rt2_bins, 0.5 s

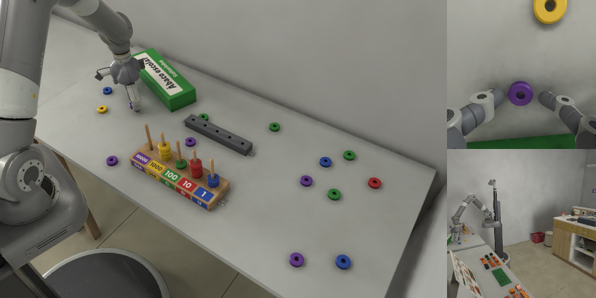R 500 318 28, 0 -1 -100, 26 97 -1, 46, tips 0 -36 176, 30 125 157, 0 33 178, -30 121 160. Base. Camera 94 -692 880, 43 53 -73, 77 -64 -2

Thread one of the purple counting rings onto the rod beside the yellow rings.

0 128 128 124 128 128 128 226 128 134 128 128 128 128 128 123 128 128 128 128 128 128 128
